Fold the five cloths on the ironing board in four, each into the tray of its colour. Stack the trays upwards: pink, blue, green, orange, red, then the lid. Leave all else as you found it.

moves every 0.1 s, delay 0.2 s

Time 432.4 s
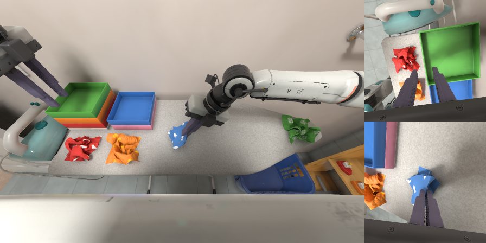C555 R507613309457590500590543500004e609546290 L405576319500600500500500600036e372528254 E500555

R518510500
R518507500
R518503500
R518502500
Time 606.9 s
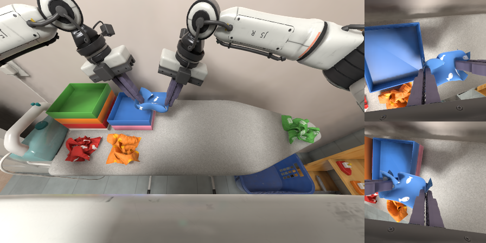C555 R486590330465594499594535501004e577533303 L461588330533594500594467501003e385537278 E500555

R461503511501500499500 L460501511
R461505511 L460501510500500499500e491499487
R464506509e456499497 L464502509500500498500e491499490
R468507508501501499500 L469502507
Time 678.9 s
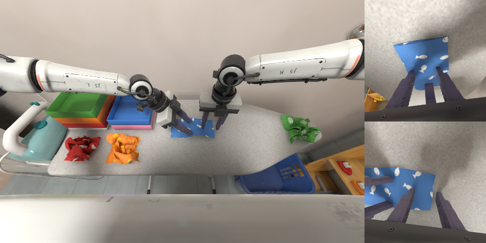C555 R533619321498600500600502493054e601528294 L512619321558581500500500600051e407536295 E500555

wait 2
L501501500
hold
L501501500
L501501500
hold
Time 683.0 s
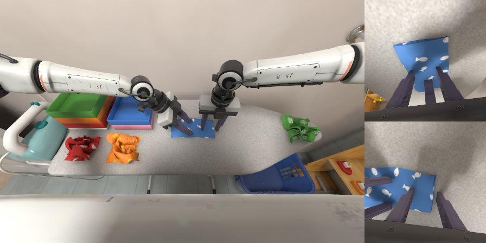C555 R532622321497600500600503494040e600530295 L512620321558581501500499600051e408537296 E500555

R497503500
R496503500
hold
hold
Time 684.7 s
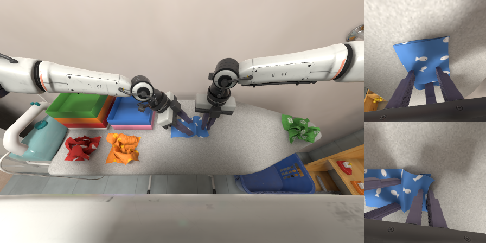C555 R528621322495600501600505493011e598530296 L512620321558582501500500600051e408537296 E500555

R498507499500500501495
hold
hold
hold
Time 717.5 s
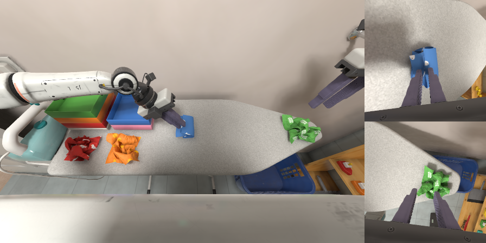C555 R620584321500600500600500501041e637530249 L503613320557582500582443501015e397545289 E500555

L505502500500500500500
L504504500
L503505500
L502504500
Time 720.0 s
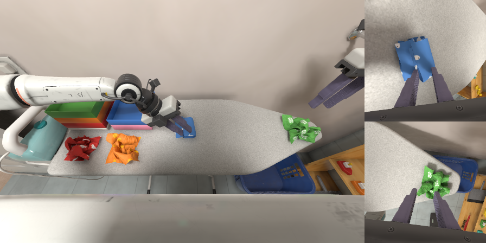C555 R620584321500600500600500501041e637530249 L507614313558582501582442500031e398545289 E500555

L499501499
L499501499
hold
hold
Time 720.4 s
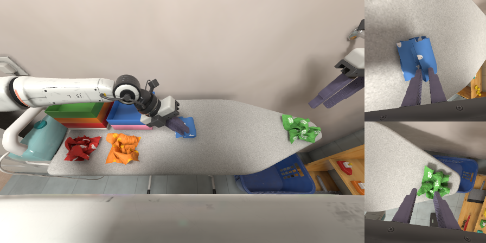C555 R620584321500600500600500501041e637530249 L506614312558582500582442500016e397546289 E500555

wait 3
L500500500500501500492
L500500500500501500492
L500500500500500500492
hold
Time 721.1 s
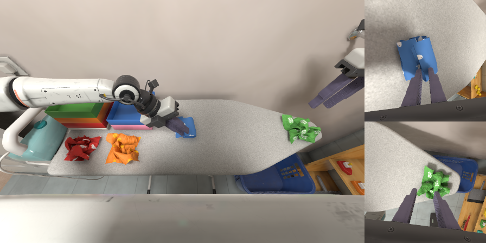C555 R620584321500600500600500501041e637530249 L506614312558582500582442500016e397546289 E500555

L500500500500500500495
hold
hold
hold
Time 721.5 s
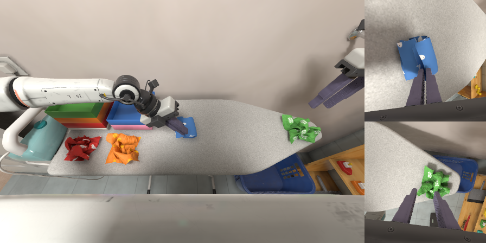C555 R620584321500600500600500501041e637530249 L506614312558582500582442500006e397546289 E500555

hold
hold
hold
hold
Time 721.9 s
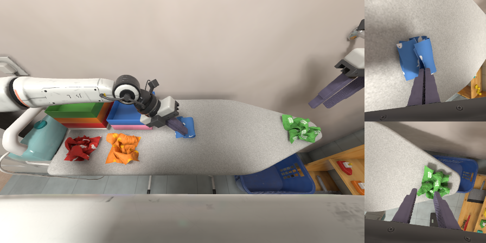C555 R620584321500600500600500501041e637530249 L506614312558582500582442500002e397546289 E500555

hold
L500499500500500501500
L500495500500500505500
L501491500500499509500
L503488501500499511500e520478514
L504488501500500512500e523477514
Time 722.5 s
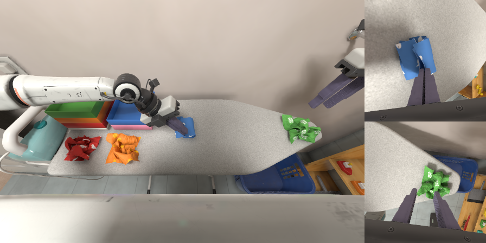C555 R620584321500600500600500501041e637530249 L506613312554584500584446500002e400542291 E500555

L506488500500500512500e527479514
L509488500500500512500e529479513
L511488500500500512500
L513491500500500512500
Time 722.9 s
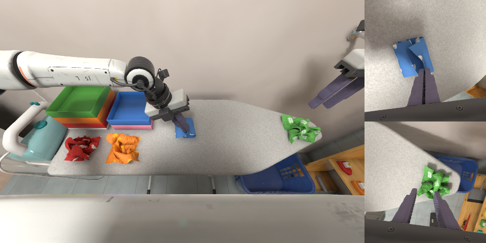C555 R620584321500600500600500501041e637530249 L509607312536593500593464501002e412533297 E500555

L514494500500500511500
L513497500500500511500
L513498500500500511500
L513499500500500510500
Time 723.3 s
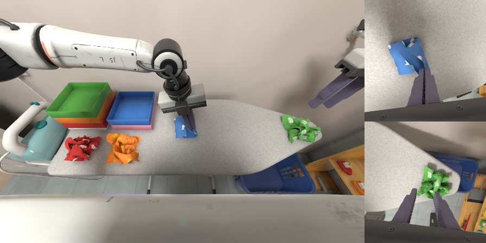C555 R620584321500600500600500501041e637530249 L515604312519598500598481501002e428527301 E500555

L512500500500500509500
L510500500500500508500
L506500501501500505500
hold
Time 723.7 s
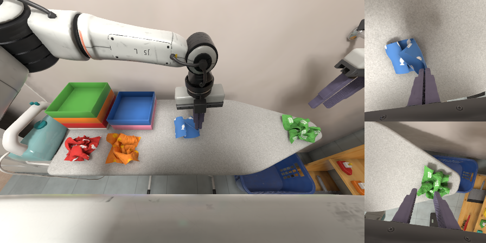C555 R620584321500600500600500501041e637530249 L520604312505600499600495501002e443524302 E500555

L500500500500500500500
hold
hold
hold
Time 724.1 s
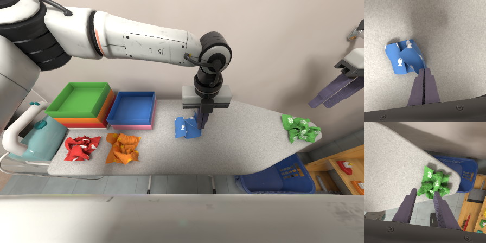C555 R620584321500600500600500501041e637530249 L521604313504600500600496501002e445524302 E500555

hold
hold
hold
hold
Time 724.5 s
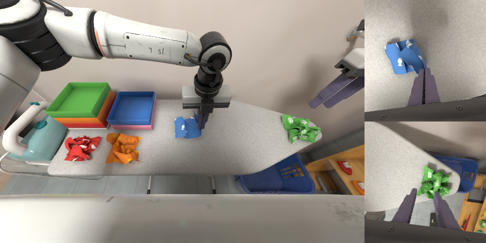C555 R620584321500600500600500501041e637530249 L521604313504600500600496501002e445524302 E500555

hold
R493499499500505503500 L499489500500502500500
R487498497501509505503 L498478501500503500500
R484497496501510506500 L497474501500503500500
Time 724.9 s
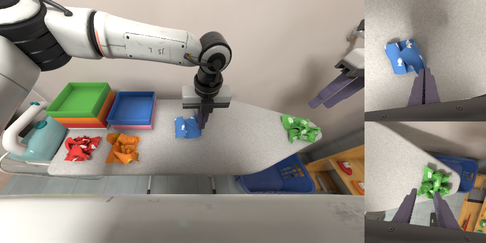C555 R619584321498600500600502498041e637530249 L520602313504600500600496500002e444523302 E500555

R482496497501511507505 L496474501500504500500
R481496498501512508500 L496474501499504499500
R480496498500512508500 L496475502499504499500
R479496499498512508500 L495476502500506499500
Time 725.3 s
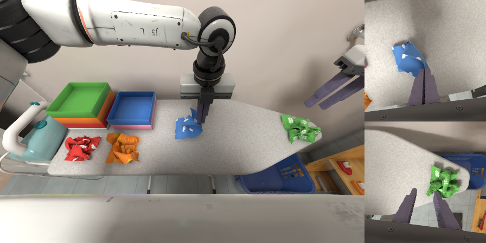C555 R612582320488599503598512481046e638531247 L519591313505600499600495494002e442519301 E500555

R478495499497513508500 L494477502500507499500
R476494500495513509500 L493478501499508499500
R475494500494513509503 L492478501499508498500
R475494500494513509500 L491479502499508498500
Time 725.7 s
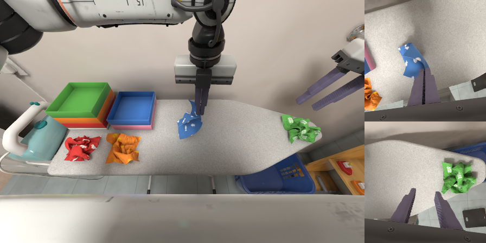C555 R602580319477597502590522462046e638531248 L516580314507600498598493484002e438515300 E500555

R474494500494513509500 L490480502499508498500e489492496
R474494500494514509500 L490481502500509498500
R474494500494514509500e499496502 L490482501500509498500
R474493500494514509500 L491484501499509498500
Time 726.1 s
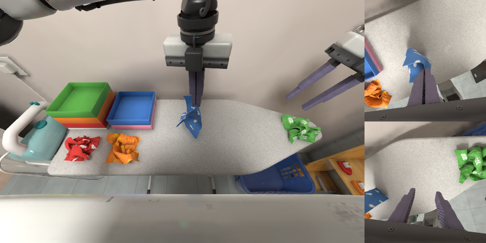C555 R592578319466594499579528445049e637530250 L513572314509599496596490474002e433512298 E500555

R474493500494514509500 L492485502499509498500
R475495500493514509500 L493486502499508499500
R477495500493514508500 L494487501500508499500
R478495500492513507500 L494488501500508499500
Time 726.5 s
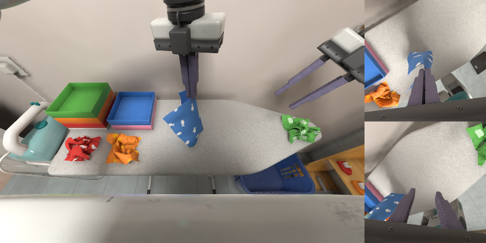C555 R580575319453588499561531427049e637530251 L509566315512599494591487461002e430512298 E500555

R478495500491513506500 L494489501499509499500
R479496500490512506500 L495490502499508499500
R480496500490512506500 L496491502500508499500
R481496500491512506500 L496492501500508500500
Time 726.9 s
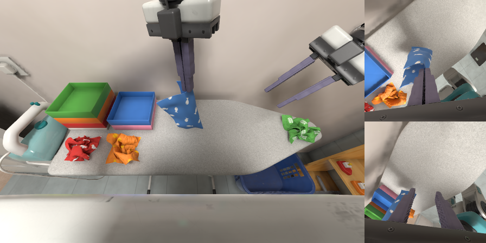C555 R571573319445583498541525413049e636530252 L506560316513599491585485450002e429512297 E500555

R481496500492512506500 L496492501500507500500
R482496500492512506500 L497493501500507500500
R483497500492511505500 L497494500499507499500
R484497500492510505500 L497495500499507499500
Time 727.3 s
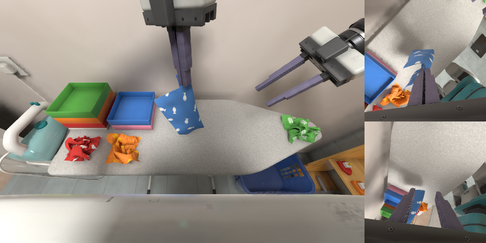C555 R561571319436577498520514403049e636530253 L504556316512599490578484440002e429511297 E500555

R486497501492510505500 L497496501500506500500
R487498500493509505500e500498499 L498497501500506500500
R488498500494508504500 L499497501500506500500
R493498501496505502500
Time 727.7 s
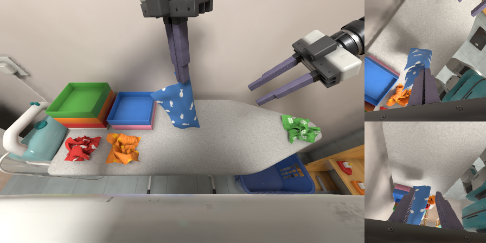C555 R555570319431572499505503400049e636530254 L503554316512599488572483433002e429511297 E500555

hold
R500500500
hold
hold
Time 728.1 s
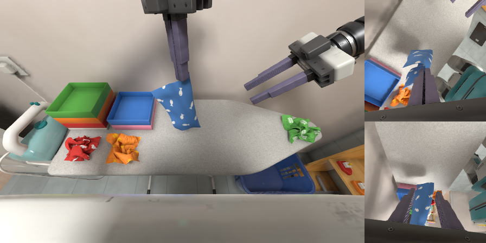C555 R553569319429571499500499400049e636529254 L503554317512599488570483431002e430511297 E500555

hold
hold
hold
hold
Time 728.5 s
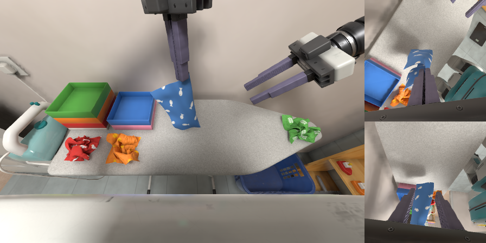C555 R553569319429571499500500400049e636529254 L503554317512599488570483431002e430511297 E500555

hold
hold
hold
hold
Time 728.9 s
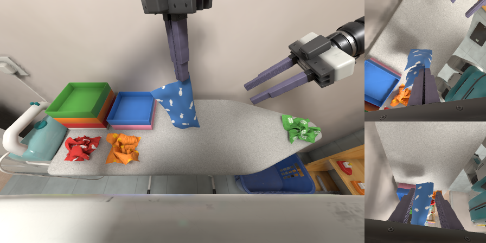C555 R553569319429571499500500400049e636529254 L503554317512599488570483431002e430511297 E500555

hold
hold
hold
hold
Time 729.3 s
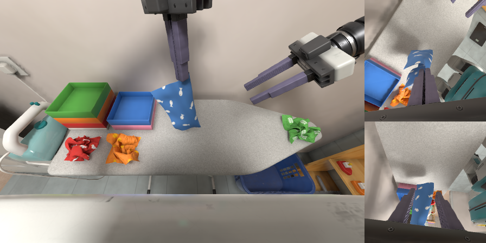C555 R553569319429571499500500400049e636529254 L503554317512599488570483431002e430511297 E500555

hold
hold
hold
hold
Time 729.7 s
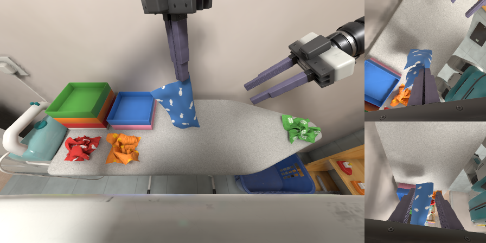C555 R553569319429571499500500400049e636529254 L503554317512599488570483431002e430511297 E500555

hold
hold
hold
hold
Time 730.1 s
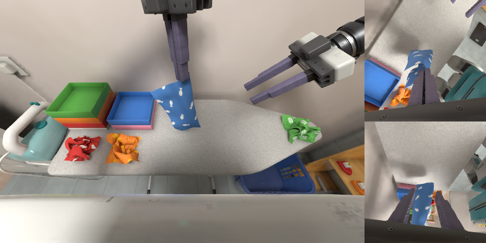C555 R553569319429571499500500400049e636529254 L503554317512599488570483431002e430511297 E500555

hold
hold
hold
hold
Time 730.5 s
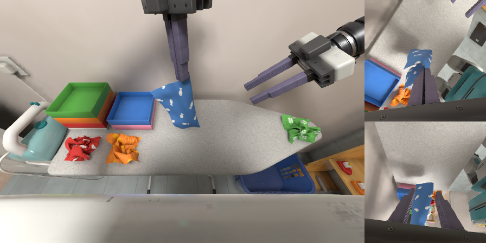C555 R553569319429571499500500400049e636529254 L503554317512599488570483431002e430511297 E500555

hold
hold
hold
hold
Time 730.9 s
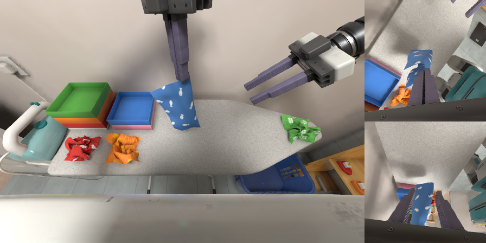C555 R553569319429571499500500400049e636529254 L503554317512599488570483431002e430511297 E500555

hold
hold
hold
hold
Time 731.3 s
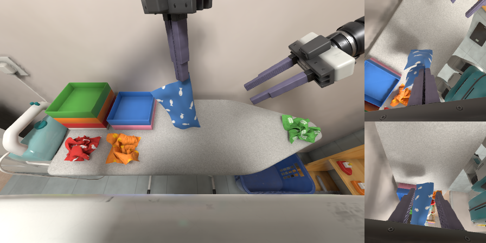C555 R553569319429571499500500400049e636529254 L503554317512599488570483431002e430511297 E500555

hold
hold
hold
hold
